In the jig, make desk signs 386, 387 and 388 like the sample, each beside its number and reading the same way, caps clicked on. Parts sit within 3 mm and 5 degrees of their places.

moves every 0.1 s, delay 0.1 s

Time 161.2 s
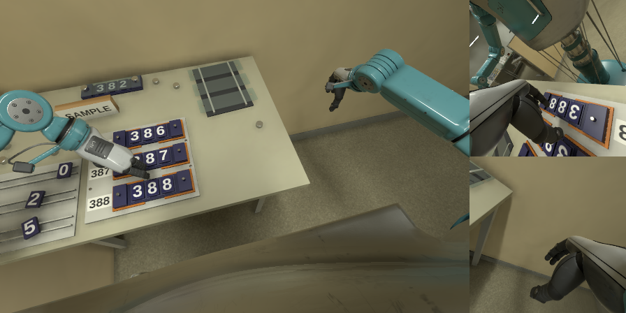C562 R572626369500600502513498599061t515509625i521585625m504585625e607572281 L432616301502599511401501515032t515486624i515421625m507457574e370558242

L479494503498462500500
L479495503498461499500
L479495504498461499500e489485474
L479496503498461499500
L479496503498461499500
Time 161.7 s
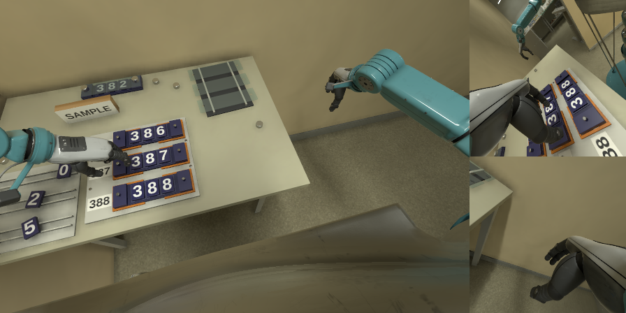C562 R572626369500600502513498599061t515509625i521585625m504585625e607572281 L420613303497600506415501447032t515486624i515421625m507457574e364551228

L479497503498461498500
L479497504499461498500
L478497504499461498500
L478498503499461498500
L478499503500461498500
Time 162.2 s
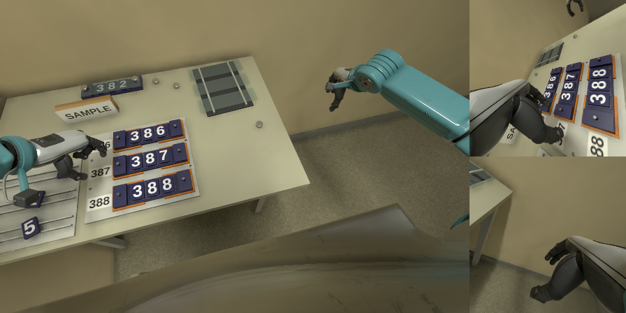C562 R572626369500600502513498599061t515509625i521585625m504585625e607572281 L409612305497600501471500404032t515486624i515421625m507457574e363550221

L479500504500462498500
L483502503500469498500
L488504502500478499500
L494503501500489500500
L499501500500496500500
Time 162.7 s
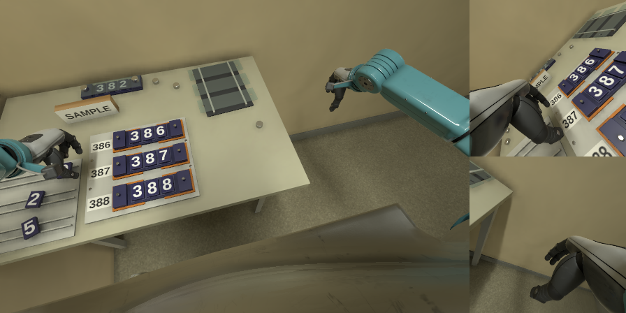C562 R572626369500600502513498599061t515509625i521585625m504585625e607572281 L400612306500600500524500403032t515486624i515421625m507457574e364553222

L500500500
hold
hold
Le501505498
Le504513496
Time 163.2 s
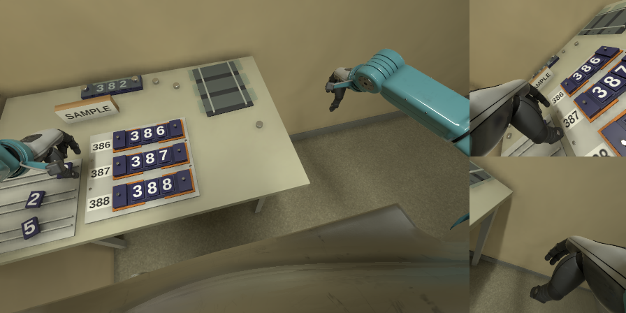C562 R572626369500600502513498599061t515509625i521585625m504585625e607572281 L400612306500600500526500403032t515486624i515421625m507457574e364554222

Le506519494
Le508522494
Le509523494
Le512526494
Le514528494
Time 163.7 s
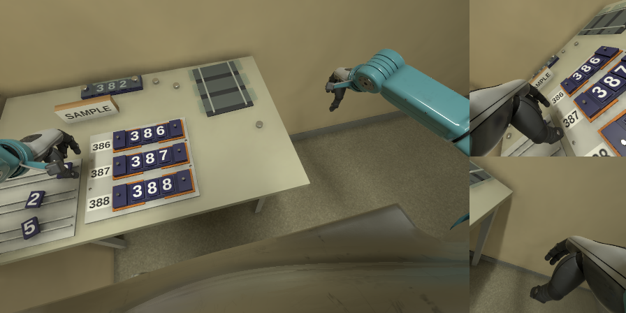C562 R572626369500600502513498599061t515509625i521585625m504585625e607572281 L400612306500600500525500403032t515486624i515421625m507457574e369566219

Le517530494
Le520532495
Le524534497
Le527535499
Le531534500
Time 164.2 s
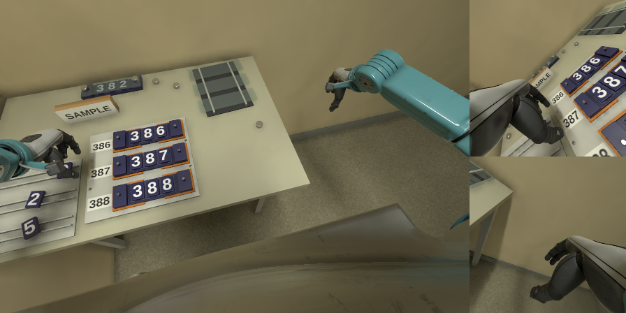C562 R572626369500600502513498599061t515509625i521585625m504585625e607572281 L400612306501600500525500403032t515486624i515421625m507457574e380582216

Le535533502
Le537531505
Le532525506
hold
hold
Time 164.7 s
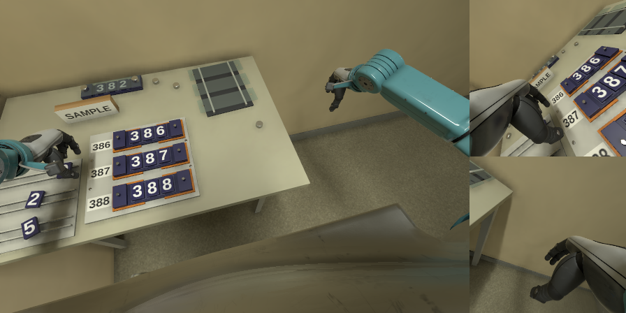C562 R572626369500600502513498599061t515509625i521585625m504585625e607572281 L400613306501600500525500403032t515486624i515421625m507457574e395596218

L500500500
B501501505
B504503516
B507507532
B510510547
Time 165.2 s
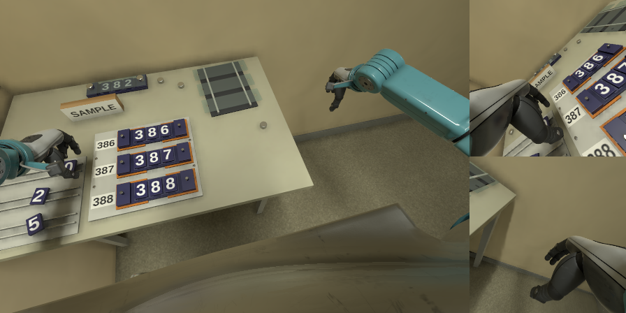C562 R571626369500600502513498599061t515509625i521585625m504585625e607572281 L400612306500600500526500403032t515486624i515421625m507457574e395596218

B513513558
B514515565
B515515569
B514515569
B513514564
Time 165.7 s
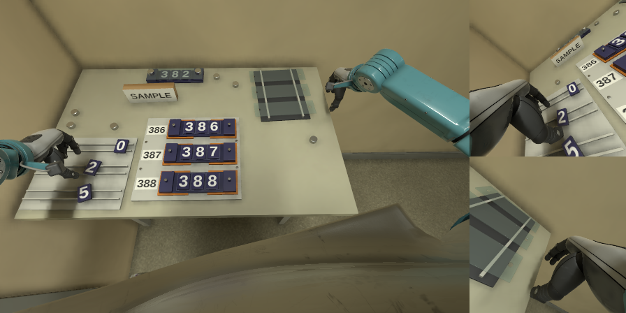C563 R572626369500600502513498599061t515509625i521585625m504585625e607572281 L400613306500600500525500403032t515486624i515421625m507457574e395596218

B512512554
B509509542
B506506528
B502502513
hold
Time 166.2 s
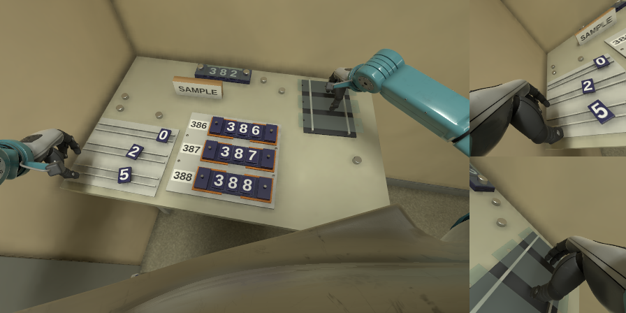C562 R572626369501600502513498599061t515509625i521585625m504585625e607572281 L400613306500600500525500403032t515486624i515421625m507457574e396596218

hold
hold
hold
hold
hold
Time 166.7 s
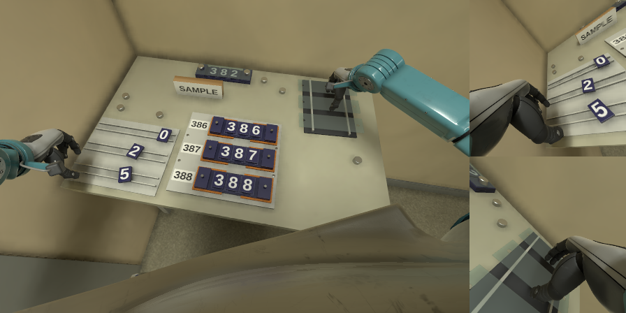C562 R572626369500600502513498599061t515509625i521585625m504585625e607572281 L400613306500600500525500403032t515486624i515421625m507457574e395596218

R499505501
R498510502499500500500
R498511501
R500509501
R500508500
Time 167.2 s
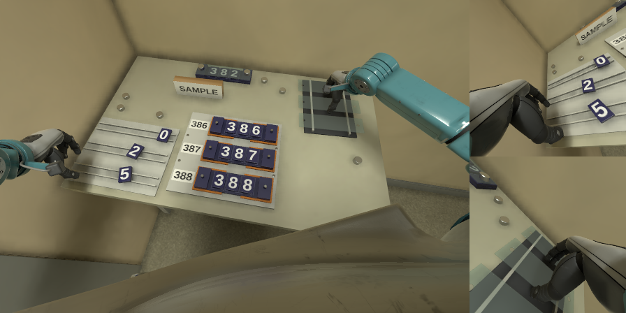C562 R571630369500600501513499599061t515509625i521585625m504585625e605574282 L400613306500600500525500403032t515486624i515421625m507457574e395596218

R500507500
hold
hold
hold
Rt500505500i500495500m500494500
Rt500510500i500489500m500489500
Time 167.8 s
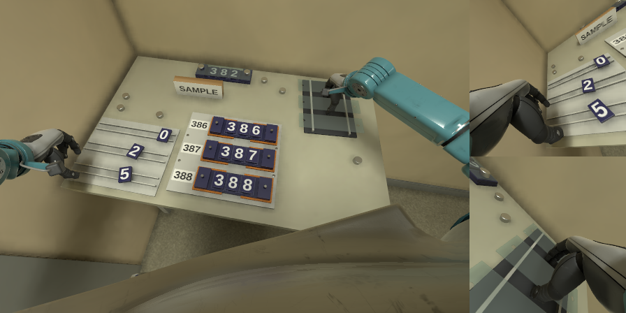C562 R571632369500600501513499599059t515510625i521584625m504584625e605575282 L400613306500600500525500403032t515486624i515421625m507457574e395596218

Rt500503500i500498500m500499500
Rt500507499i500497499m500499499
Rt501512498i500495499m500499499
Rt501513498i500493499m500496499
R500499500t501513498i500491499m500494499
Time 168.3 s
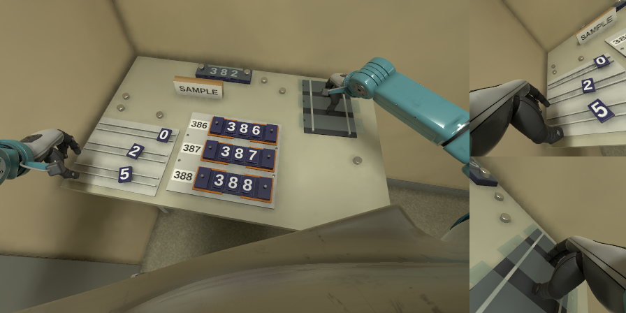C562 R571632369500600501513499599050t515515624i521580625m504580625e605575282 L400613306500600500525500403032t515486624i515421625m507457574e395596218

R500497500i500490499m500493499
R500491500
R500483500
R493480497
R479484492
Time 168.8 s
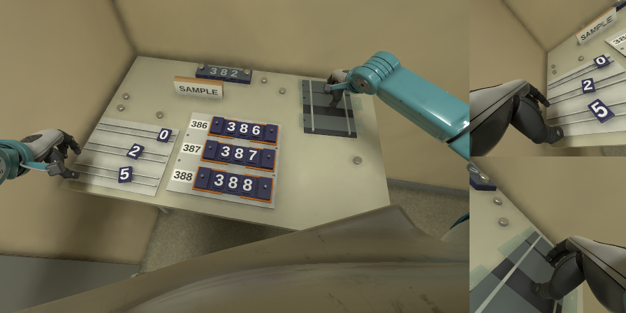C562 R570626369500600501513499599049t515515624i521579625m504579625e606573282 L400613306500600500525500403032t515486624i515421625m507457574e395596218

R464488487500501500500
R453488483
R448488481499501500500
R446490480499501500500
R445492480500501500500e470516513
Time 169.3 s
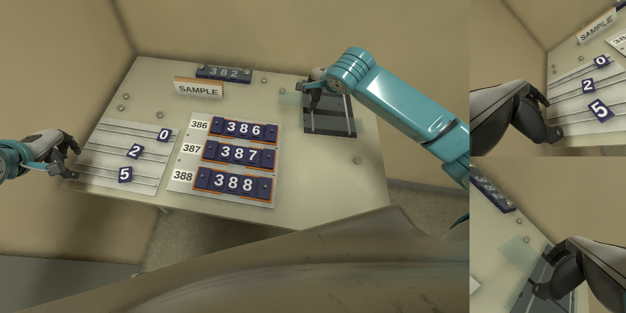C562 R546620360500600501514499599049t515515624i521579625m504579625e597580286 L400613306500600500526500403032t515486624i515421625m507457574e395596218

R445494480500501500500
R446496480500501500500
R446497480500501500500
R446499480500501500500
R446502480499501500500e455511508
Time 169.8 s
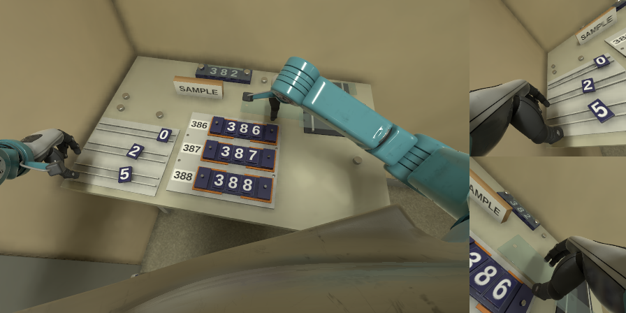C562 R517618349500600502517498599049t515515624i521579625m504579625e576588291 L400612306500600500526500403032t515486624i515421625m507457574e395596218

R452505482e460508506
R464507486500501500500
R478509492
R491510497
R498509499
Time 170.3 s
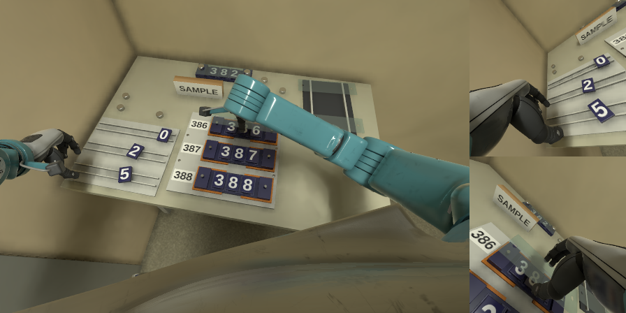C562 R501621344500600501518499598049t515515624i521579625m504579625e563592292 L400612306500600500526500403032t515486624i515421625m507457574e395596218

R501506500
R501503500
hold
R500500500
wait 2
R499504500500499498500t499513498m501495499
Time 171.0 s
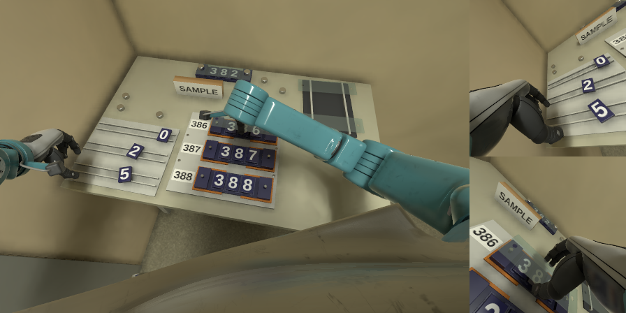C562 R501623343500600501518499598049t515515624i521579625m504579625e563592291 L400612306500600500525500403032t515486624i515421625m507457574e395596218

R498508500500498496500
R498507501
R499504501
R500502501500500499500t501514498
hold
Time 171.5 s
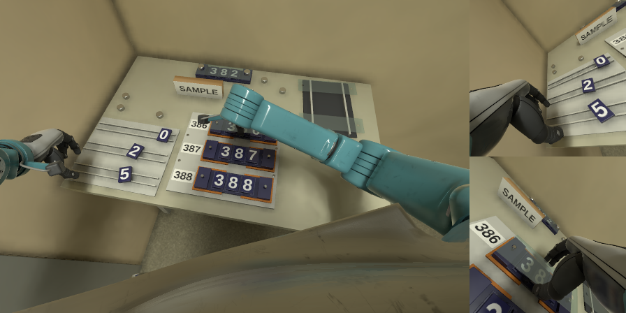C562 R501626344504600501516498599049t514514624i521578625m504579625e562592291 L400612306500600500525500403032t515486624i515421625m507457574e395596218

R501501499
R501501498
R500501498
R498501499500501501500t502514499
R499502500
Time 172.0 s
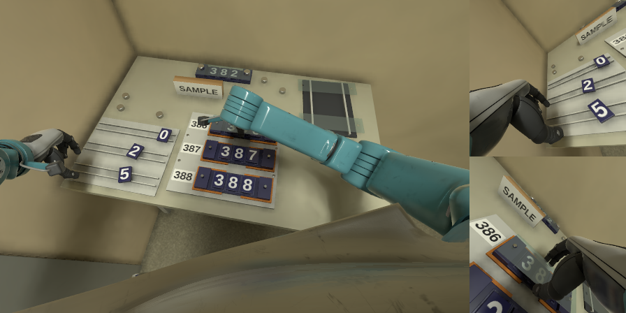C562 R501626343504600501517498599049t514515624i521578625m504579625e562593291 L400612306500600500525500403032t515486624i515421625m507457574e395596218

R501503500501501501500
R501503501501500501500
R500501501500499501500
R501500501500498501500
R501500501
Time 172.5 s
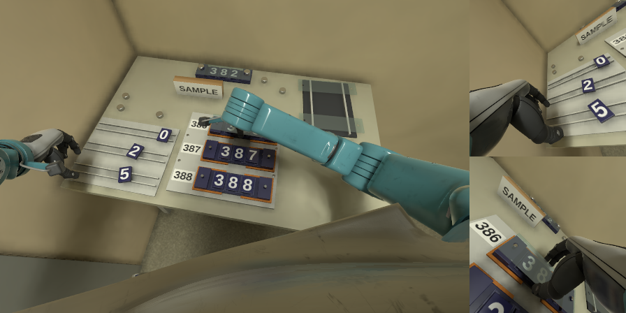C562 R501627344502600502516498599049t516514625i521578625m504579625e563593290 L400612306500600500525500403032t515486624i515421625m507457574e395596218

R500502500
R500504500500501501500
R500505499
R500503500
R500502500
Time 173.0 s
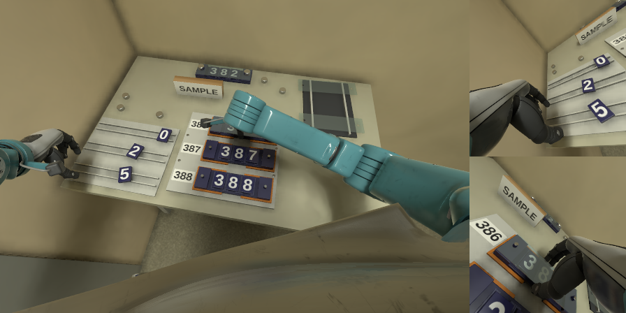C562 R501629344501600502517498599049t516514625i521578625m504579625e563593290 L400612306500600500525500403032t515486624i515421625m507457574e395596218

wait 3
Rt500507500i500496500m500498500
R500500500t500499500i500499500m500499500
Ri500501500m500501500
Rt500499500i500502500m500502500
Rt500499500i500502500m500503500
Rt500498500i500503500m500503500
Rt500496500i500504500m500504500
hold
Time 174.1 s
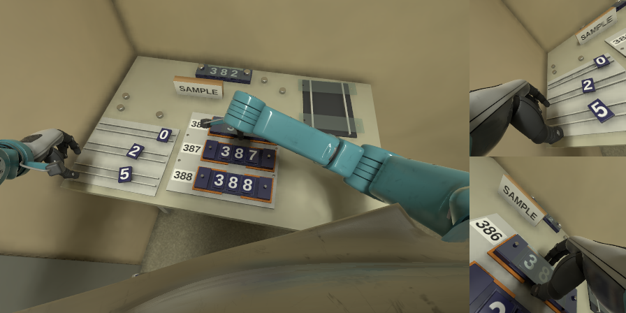C562 R501629344501600502516498599056t516511625i521582625m504582625e563593290 L400612306500600500525500403032t515486624i515421625m507457574e395596218

hold
hold
R500499500
R500498500t499500500
R500492500
R500482500
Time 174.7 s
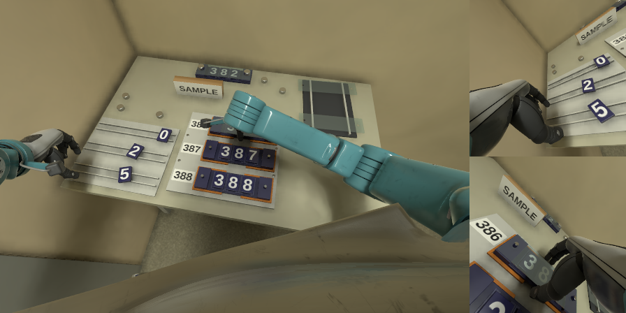C562 R501628343501600502517498599061t515508625i521584625m504585625e563593290 L400612306500600500525500403032t515486624i515421625m507457574e395596218

R508479505
R522485514e518490508
R537491523500499500500
R548492530
R554493533499499500500
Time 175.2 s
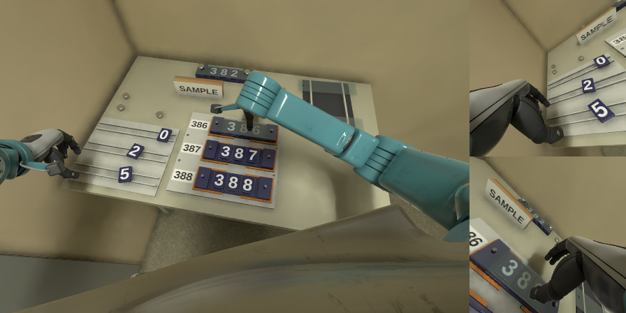C562 R512620350501600502516498599061t515508625i521584625m504585625e574588293 L400612306500600500525500403032t515486624i515421625m507457574e395596218

R556494535
R556496535500499501500e536480499
R556498535e533480499
R557500535e527481499
R556502535500499500500
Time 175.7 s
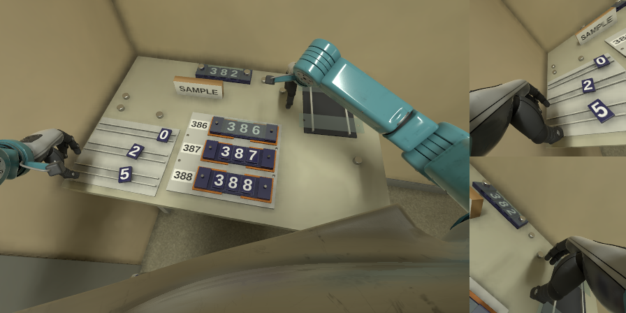C562 R541618369501600501514499599061t515508625i521584625m504585625e591578292 L400613306500600500525500403032t515486624i515421625m507457574e395596218

R556504535
R556506535
R550508530
R537511523
R522512514501499500500
